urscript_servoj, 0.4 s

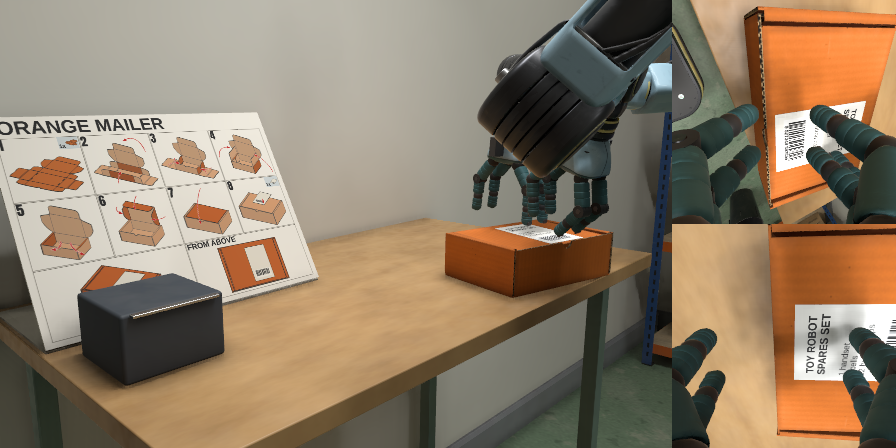R joints 47 21 -61 88 46 -95 -113, 488 -82 881, 7 -2 -100, -97 24 -8, 97, tips 19 -57 131, 19 56 132, -19 57 131, -19 -57 131. L joints 38 21 -75 116 23 -94 -114, 372 -14 891, 35 -11 -93, 90 -23 37, 37, tips 19 26 131, 19 -26 131, -19 -27 131, -19 26 131. Torso joints 765. Base. Camera -28 841 1057, 70 -69 -19, -70 -71 -1
servoj([0.8241, 0.3645, -1.0658, 1.5314, 0.7994, -1.6572, -1.9646]) # right
rq_move(34) # right
set_thumb([0.019, -0.057, 0.131]) # right
set_index([0.019, 0.056, 0.132]) # right
set_middle([-0.019, 0.057, 0.131]) # right
set_ring([-0.019, -0.057, 0.131]) # right
servoj([0.6582, 0.3605, -1.3121, 2.0321, 0.4037, -1.6371, -1.9888]) # left
rq_move(171) # left
set_thumb([0.019, 0.026, 0.131]) # left
set_index([0.019, -0.026, 0.131]) # left
set_middle([-0.019, -0.027, 0.131]) # left
set_ring([-0.019, 0.026, 0.131]) # left
set_torso([0.765])
set_base([0.000, 0.000, 0.0000])

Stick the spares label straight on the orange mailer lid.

servoj([0.8022, 0.3583, -1.0821, 1.5087, 0.7830, -1.6235, -1.9660]) # right
rq_move(33) # right
set_index([0.019, 0.057, 0.132]) # right
set_middle([-0.019, 0.057, 0.132]) # right
servoj([0.6311, 0.7493, -1.2052, 2.2197, 0.4721, -1.3920, -2.0889]) # left
set_thumb([0.018, 0.027, 0.131]) # left
set_index([0.019, -0.027, 0.131]) # left
set_ring([-0.019, 0.027, 0.131]) # left
set_base([0.000, 0.000, -0.0004])
